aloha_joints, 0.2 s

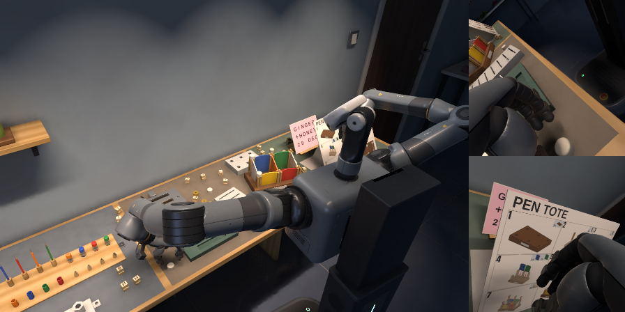R joints 58 133 -56 128 -92 59 -120, 418 -400 243, -1 0 -100, 82 -57 -1, 15, tips 17 31 124, 25 63 125, 6 62 125, -13 41 66. L joints 62 119 -95 109 146 -65 -114, 304 476 53, 0 0 -100, 0 100 0, 44, tips 16 -16 123, 26 -77 124, 6 -77 125, -13 -40 67. Torso joints 572. Base. Camera -445 654 1012, 71 -41 -57, -48 -88 2
[1.084, 2.079, -1.664, 1.902, 2.550, -1.142, -1.982, 0.46, 0.016, -0.016, 0.123, 0.026, -0.077, 0.124, 0.006, -0.077, 0.125, -0.013, -0.040, 0.067, 1.006, 2.323, -0.976, 2.242, -1.606, 1.032, -2.089, 0.16, 0.017, 0.031, 0.124, 0.025, 0.063, 0.125, 0.006, 0.062, 0.125, -0.013, 0.041, 0.066, 0.572, 0.000, 0.000, 0.000]

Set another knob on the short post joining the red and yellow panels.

[1.074, 2.056, -1.677, 1.891, 2.553, -1.119, -1.996, 0.38, 0.016, -0.021, 0.123, 0.026, -0.072, 0.124, 0.006, -0.072, 0.125, -0.013, -0.040, 0.067, 1.005, 2.322, -0.976, 2.241, -1.607, 1.033, -2.088, 0.16, 0.017, 0.031, 0.124, 0.025, 0.063, 0.125, 0.006, 0.063, 0.125, -0.013, 0.041, 0.066, 0.572, 0.000, 0.000, 0.000]
